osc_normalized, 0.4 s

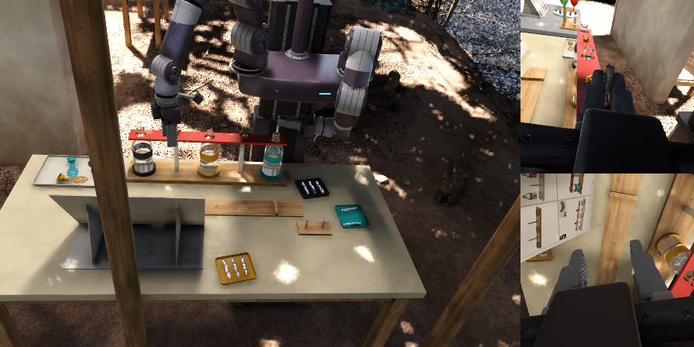R 324 -433 336, 0 0 -100, -94 -33 0, 50. L 89 -54 270, -18 -98 0, -98 18 -1, 10. Base. Camera 1399 -313 1071, -77 12 -62, 8 99 10

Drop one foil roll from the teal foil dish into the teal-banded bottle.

[0.001, -0.002, -0.001, 0.000, 0.000, 0.000, -0.06, -0.005, 0.001, -0.033, 0.000, 0.000, 0.000, 0.83, 0.000, 0.000, 0.000]
